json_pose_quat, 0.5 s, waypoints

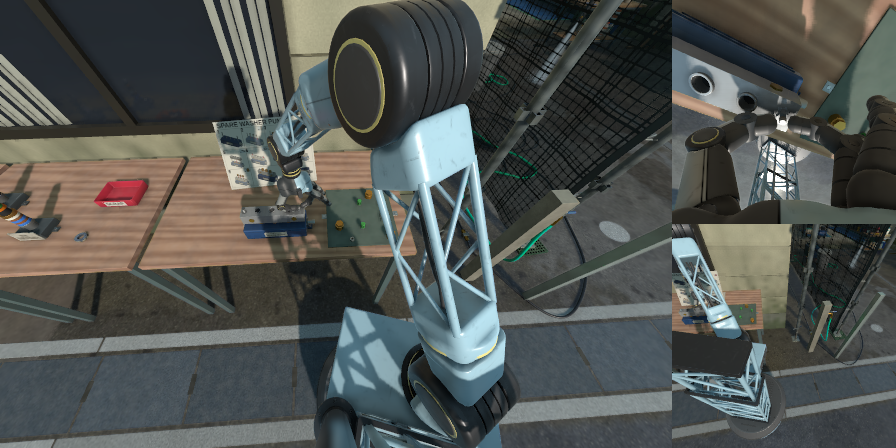R 512 484 954, 0 -1 -100, 63 -78 0, 12, tips 0 -21 158, 30 111 167, 0 15 161, -30 110 168. Base. Camera 10 220 1627, 56 13 -82, 23 -97 0
{"arm": {"position": [0.512, 0.484, 0.954], "rotation": [0.003, 0.943, 0.334, -0.001], "gripper": 0.012, "thumb": [0.000, -0.021, 0.158], "index": [0.030, 0.111, 0.167], "middle": [0.000, 0.015, 0.161], "ring": [-0.030, 0.110, 0.168]}, "base": [0.000, 0.000, 0.000]}

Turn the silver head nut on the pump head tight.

{"arm": {"position": [0.511, 0.484, 0.955], "rotation": [-0.001, 0.904, 0.427, -0.004], "gripper": 0.000, "thumb": [0.000, -0.015, 0.155], "index": [0.030, 0.116, 0.164], "middle": [0.000, 0.006, 0.156], "ring": [-0.030, 0.117, 0.163]}}
